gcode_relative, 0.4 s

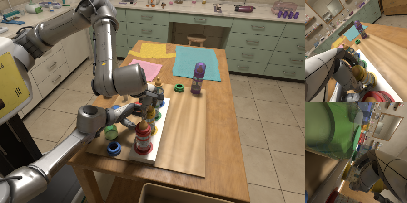R 674 146 931, 91 11 -39, -11 99 0, 47, tips 13 18 134, 25 81 135, 6 82 135, -11 82 131. L 680 145 1009, 0 0 -100, 2 -100 0, 58, tips 13 -14 134, 26 -88 136, 7 -88 135, -11 -43 71. Base. Camera 858 -357 1499, -24 73 -64, 94 33 2

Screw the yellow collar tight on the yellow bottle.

T1 G91 G1 X0.0 Y0.0 Z0.0 A0.0 B0.0 C0.0 S32.3
T1 M100 (thumb) -1.0 0.0 -0.1
T2 G91 G1 X0.2 Y-0.6 Z-0.3 A-0.3 B-0.4 C-0.8 S46.6
T2 M100 (thumb) 1.4 -5.1 0.1
T2 M100 (index) 0.0 6.9 0.0
T2 M100 (middle) 0.0 6.7 0.1
